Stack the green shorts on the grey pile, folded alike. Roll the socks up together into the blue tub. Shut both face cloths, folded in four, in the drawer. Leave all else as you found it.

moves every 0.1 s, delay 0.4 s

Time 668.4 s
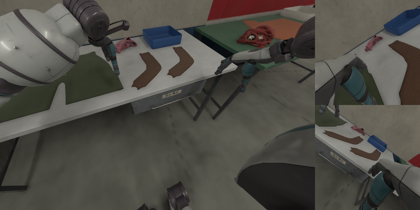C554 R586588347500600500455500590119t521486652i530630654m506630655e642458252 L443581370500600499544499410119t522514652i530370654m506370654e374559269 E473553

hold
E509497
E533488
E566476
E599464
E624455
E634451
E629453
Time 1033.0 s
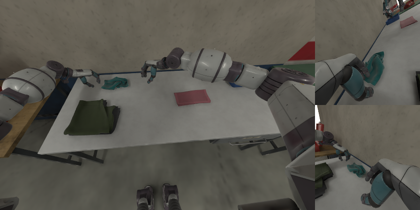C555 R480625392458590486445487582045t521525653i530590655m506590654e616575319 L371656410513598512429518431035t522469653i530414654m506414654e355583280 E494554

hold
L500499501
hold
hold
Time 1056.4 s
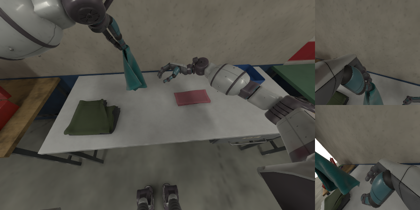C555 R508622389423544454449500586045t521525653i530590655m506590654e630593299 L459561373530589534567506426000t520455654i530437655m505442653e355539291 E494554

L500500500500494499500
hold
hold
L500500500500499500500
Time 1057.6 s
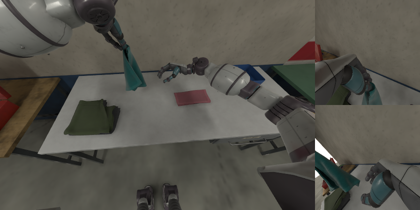C555 R508621389423544454449500586045t521525653i530590655m506590654e630593299 L459561373527588538577504437000t520455654i530437655m505442653e360538296 E494554

hold
hold
hold
hold
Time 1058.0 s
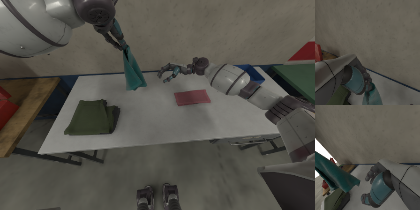C555 R508621389423544454449500586045t521525653i530590655m506590654e630593299 L459561373527588539577504437000t520455654i530437655m505442653e360538296 E494554

hold
hold
hold
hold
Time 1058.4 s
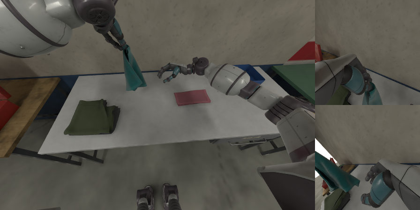C555 R508621389423544454449500586045t521525653i530590655m506590654e630593299 L459561373527588538577504437000t520455654i530437655m505442653e360538296 E494554

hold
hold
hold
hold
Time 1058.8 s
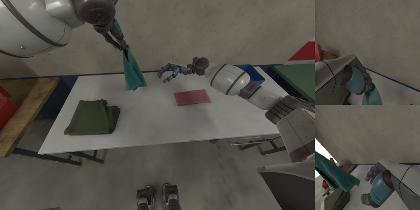C555 R508621389423544454449500586045t521525653i530590655m506590654e630593299 L459561373527588538577504437000t520455654i530437655m505442653e360538296 E494554

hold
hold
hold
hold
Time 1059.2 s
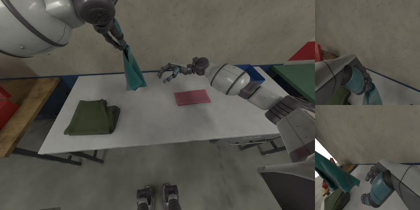C555 R508621389423544454449500586045t521525653i530590655m506590654e630593299 L459561373527588538577504437000t520455654i530437655m505442653e360538296 E494554

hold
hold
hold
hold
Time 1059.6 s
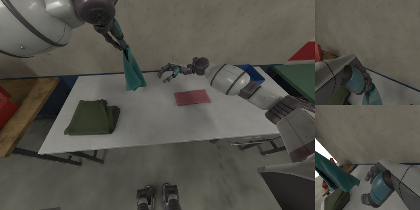C555 R508621389423544454449500586045t521525653i530590655m506590654e630593299 L459561373527588538577504437000t520455654i530437655m505442653e360538296 E494554

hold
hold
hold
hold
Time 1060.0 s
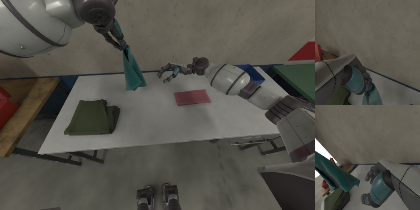C555 R508621389423544454449500586045t521525653i530590655m506590654e630593299 L459561373527588538577504437000t520455654i530437655m505442653e360538296 E494554

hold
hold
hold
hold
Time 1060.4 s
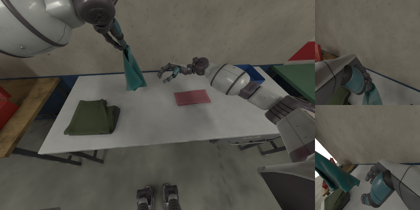C555 R508621389423544454449500586045t521525653i530590655m506590654e630593299 L459561373527588538577504437000t520455654i530437655m505442653e360538296 E494554

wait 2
R500493494499502500500t500503500i500496500m500496500
R499486488499503501500i500497500m500499500e514489493
R499481484499504501500t501515498i500490498m500495499
R498481481498505501500t500502500i500498500m500498500
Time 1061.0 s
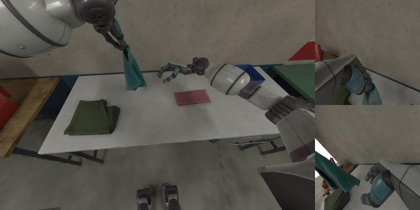C555 R508621389423544454449500586045t521525653i530590655m506590654e630593299 L459561373527588538577504437000t520455654i530437655m505442653e360538296 E494554

R495479479498506500500t500503500i500497500m500498500
R492478477498506500500t499496501i500503501
R488478477498507501500
R485481478497507501500t500498500
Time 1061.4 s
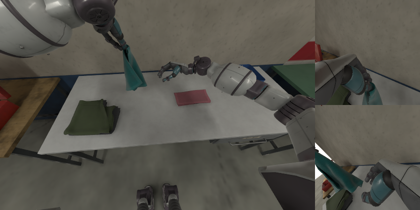C555 R508615383420543458453501589031t522534652i530583654m506587654e635589297 L459561373527588538577504437000t520455654i530437655m505442653e360538296 E494554

R483486480497508501500
R481491483497508501500e506473505
R482495487497507501500 L500500500
R483498491497506500500e498481510
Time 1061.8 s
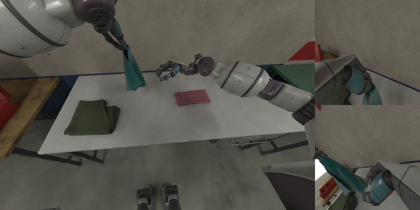C555 R504607375417541464461503592034t521532653i530585655m506586654e642581292 L459561373527588538577504437000t520455654i530437655m505442653e360538296 E494554

R484501493497506500500e496495507
R483502493497506500500e494511504
R482503494498506500500e492524501
R482503495498506501500e490529500
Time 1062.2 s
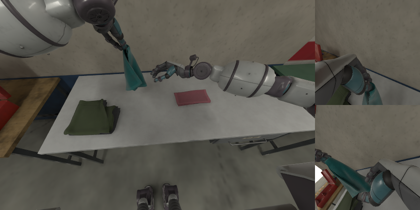C555 R495603368412539472473507596035t521530653i530586655m506586654e645570294 L459561373527588538577504437000t520455654i530437655m505442653e360538296 E494554

R486502497498505501500
R492502498499503500500
hold
hold
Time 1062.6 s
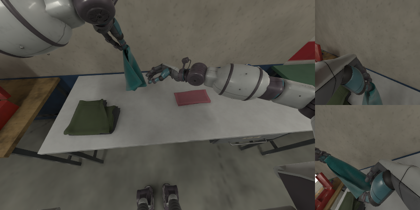C555 R488603365410538479482511598035t521530653i530586655m506586654e642573296 L459561373527588538577504437000t520455654i530437655m505442653e360538296 E494554

R500501500
hold
hold
R497501498
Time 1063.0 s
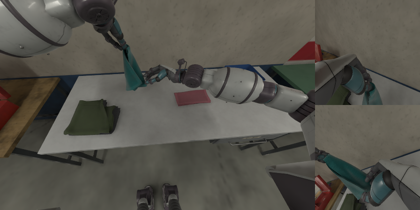C555 R485604365409537482485512598035t521530653i530586655m506586654e640580296 L459561373527588538577504437000t520455654i530437655m505442653e360538296 E494554

R495502496
R492503494
R490504493
R487505494
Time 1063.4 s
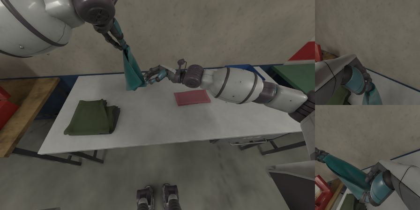C555 R485604365409537482485512598035t521530653i530586655m506586654e640580296 L459561373527588538577504437000t520455654i530437655m505442653e360538296 E494554

R486506495
R486505497
R487506497
R489505498
